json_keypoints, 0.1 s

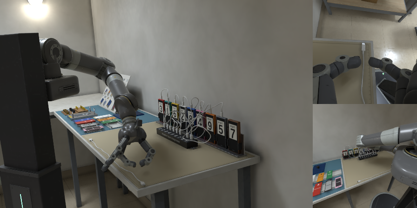R 48 -421 59, -51 -45 -73, -76 64 14, 14, tips 0 -20 158, 30 122 160, 0 18 160, -30 125 157. Base. Camera -992 -1081 537, 86 47 -19, 46 -88 -7
{"arm": {"points": [109.1, -367.6, 146.6, 60.6, -432.0, 56.1, 34.6, -410.2, 61.0], "thumb": [0.0, -19.9, 157.8], "index": [30.3, 121.9, 159.5], "middle": [0.0, 17.7, 160.3], "ring": [-30.3, 124.8, 157.0]}, "base": [0.0, 0.0, 0.000]}

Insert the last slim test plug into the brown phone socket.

{"arm": {"points": [106.4, -368.2, 140.3, 58.1, -432.7, 49.7, 32.2, -410.9, 54.5], "thumb": [0.0, -20.2, 157.8], "index": [30.3, 125.6, 155.8], "middle": [0.0, 18.4, 160.5], "ring": [-30.3, 125.0, 156.8]}}
